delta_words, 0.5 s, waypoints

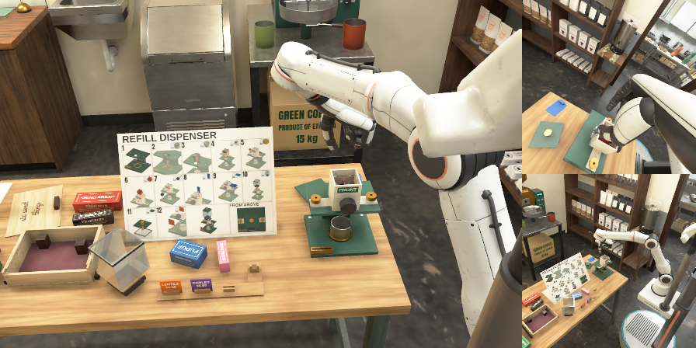R 194 659 981, 2 99 17, 99 -4 10, 23, tips 21 35 176, 22 97 178, 9 62 105, -14 57 94, -30 56 85. Base. Camera 940, -2 61 80, 100 3 0

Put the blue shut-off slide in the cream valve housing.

R right 46 down 4 away 58 tipaway 2 ccw 34 tipleft 2 open 3t500498500i500502500m500500500r500500499l500500500 B500500500
